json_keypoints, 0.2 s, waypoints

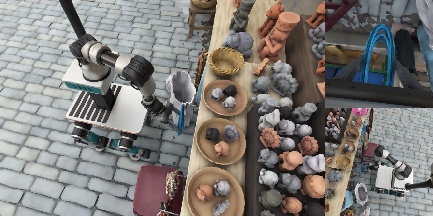R 517 -61 565, 70 0 -71, 0 100 0, 96. Camera 574 -600 1669, -15 48 -86, 97 24 -4
{"arm": {"points": [433.2, -60.5, 650.1, 517.3, -118.7, 564.7, 517.5, -3.0, 564.5]}}

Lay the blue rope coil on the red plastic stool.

{"arm": {"points": [430.1, -60.8, 650.6, 514.2, -114.2, 565.2, 514.5, -8.2, 565.0]}}
